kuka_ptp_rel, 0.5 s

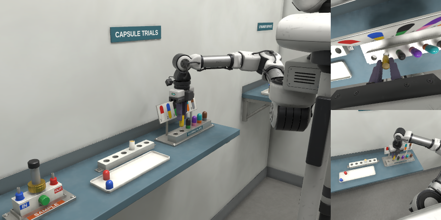R joints 62 107 -81 115 -71 90 -126, 667 -10 98, 0 0 -100, 1 -100 0, 19. Torso joints 618. Base. Camera -37 940 484, 61 -74 -29, -77 -64 0

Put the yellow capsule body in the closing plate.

PTP_REL {A1 -0.44, A2 -2.21, A3 -3.50, A4 0.96, A5 -2.79, A6 -1.88, A7 0.47}
GRIP(16.1)
